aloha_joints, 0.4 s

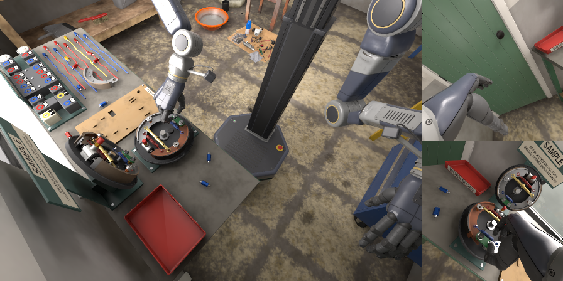R joints 51 91 -124 117 31 -55 95, 444 -190 76, 0 0 -100, 100 -2 0, 11, tips 18 28 106, 18 65 108, 6 44 74, -10 40 66, -22 40 59. L joints 58 17 -12 114 39 -86 -32, 442 404 164, 29 0 -96, -96 0 -29, 96, tips 15 12 123, 21 -106 124, 4 -106 125, -13 -107 122, -28 -104 102. Torso joints 603. Base. Camera 700 138 640, -40 -27 -88, -59 81 2
[1.007, 0.296, -0.202, 1.981, 0.673, -1.499, -0.557, 1.00, 0.015, 0.012, 0.123, 0.021, -0.106, 0.124, 0.004, -0.106, 0.125, -0.013, -0.107, 0.122, -0.028, -0.104, 0.102, 0.895, 1.594, -2.158, 2.041, 0.535, -0.957, 1.666, 0.12, 0.018, 0.028, 0.106, 0.018, 0.065, 0.108, 0.006, 0.044, 0.074, -0.010, 0.040, 0.066, -0.022, 0.040, 0.059, 0.603, 0.000, 0.000, 0.000]

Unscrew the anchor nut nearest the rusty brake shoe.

[1.007, 0.295, -0.202, 1.981, 0.674, -1.497, -0.558, 1.00, 0.015, 0.012, 0.123, 0.021, -0.106, 0.124, 0.004, -0.106, 0.125, -0.013, -0.107, 0.122, -0.028, -0.104, 0.102, 0.732, 1.482, -2.077, 2.005, 0.586, -1.314, 1.918, 0.12, 0.018, 0.028, 0.106, 0.018, 0.065, 0.108, 0.006, 0.044, 0.074, -0.010, 0.040, 0.066, -0.021, 0.040, 0.059, 0.603, 0.000, 0.000, 0.000]
